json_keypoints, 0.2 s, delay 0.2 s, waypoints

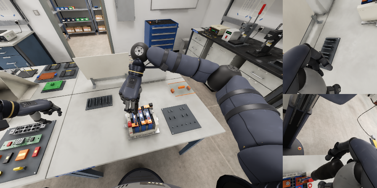R 399 10 304, 0 0 -100, -90 43 0, 44, tips 15 17 125, 24 76 125, 6 77 125, -10 40 66, -22 40 59. L 389 399 243, 0 0 -100, -82 57 0, 19, tips 15 -23 125, 16 -70 125, 6 -43 74, -10 -40 66, -21 -39 59. Base. Camera 129 -5 675, 67 -4 -74, -5 -100 0
{"right": {"points": [398.9, 10.5, 423.8, 427.6, -3.2, 303.7, 369.5, 24.2, 303.9], "thumb": [15.1, 17.1, 124.7], "index": [23.7, 75.9, 125.3], "middle": [6.3, 76.8, 124.9], "ring": [-9.9, 40.5, 65.6], "little": [-21.7, 39.5, 59.1]}, "left": {"points": [389.0, 399.3, 363.2, 373.4, 410.6, 243.2, 405.1, 388.3, 243.3], "thumb": [15.3, -23.0, 124.6], "index": [15.5, -70.2, 125.4], "middle": [6.4, -43.2, 73.8], "ring": [-9.8, -39.9, 66.0], "little": [-21.0, -39.2, 59.4]}, "base": [0.0, 0.0, 0.000]}

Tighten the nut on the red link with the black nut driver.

{"right": {"points": [399.0, 12.4, 423.4, 424.3, 0.0, 303.4, 373.4, 24.1, 303.4], "thumb": [15.1, 23.1, 124.7], "index": [23.7, 70.9, 125.3], "middle": [6.3, 72.8, 124.9], "ring": [-9.9, 40.5, 65.7], "little": [-21.4, 39.5, 58.5]}, "left": {"points": [389.6, 400.1, 362.8, 374.1, 411.2, 242.7, 405.7, 389.0, 242.8], "thumb": [15.7, -23.3, 124.6], "index": [15.4, -69.9, 125.4], "middle": [6.4, -43.7, 73.9], "ring": [-9.9, -39.8, 66.0], "little": [-20.7, -39.2, 59.4]}, "base": [0.1, 0.1, 0.000]}
